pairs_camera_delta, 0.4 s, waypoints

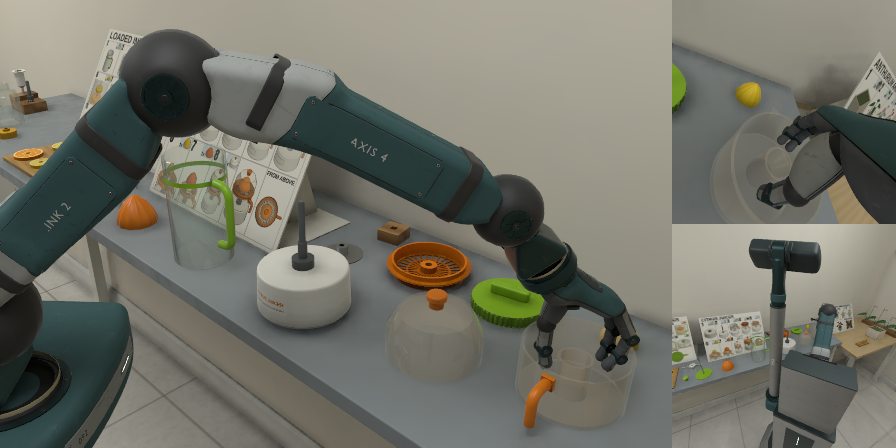R 292 162 783, 1 90 44, 100 -2 4, 58, tips 15 10 124, 24 83 125, 7 83 125. Base. Camera 1398, -1 -90 -44

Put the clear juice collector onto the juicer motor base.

position x=+0 y=+7 z=+3 rotation rx=+0.1 ry=+0.0 rz=-0.1 grip=-2 thumb thumb_x=+0 thumb_y=+3 thumb_z=+0 index index_x=+0 index_y=-2 index_z=+0 middle middle_x=+0 middle_y=-2 middle_z=+0 | base forward=+0 left=+0 turn_left=+0.0
